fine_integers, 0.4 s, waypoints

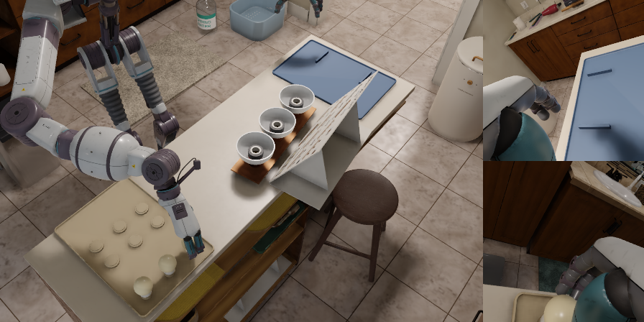R 928 -266 70, -1 0 -100, 97 -24 -1, 50, tips 21 21 154, 33 92 155, 9 91 155. L 382 613 195, 0 0 -100, -71 -71 0, 119, tips 22 22 148, 30 -138 149, 6 -138 150. Camera 1557 -551 1267, -50 38 -78, 60 80 0
92827,-26571,7048,-24696,-19331,55,5048,2137,2103,15358,3343,9238,15476,860,9142,15482,38219,61265,19451,-29037,11981,-36,11900,2175,2201,14753,3036,-13791,14873,565,-13796,14971

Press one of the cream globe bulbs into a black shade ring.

92867,-26557,7058,-24791,-19200,66,2938,2226,3553,15102,3263,8360,15305,864,8204,15244,38244,61235,19446,-29031,11988,-1,11900,2066,2310,14809,3031,-13792,14871,569,-13796,14966
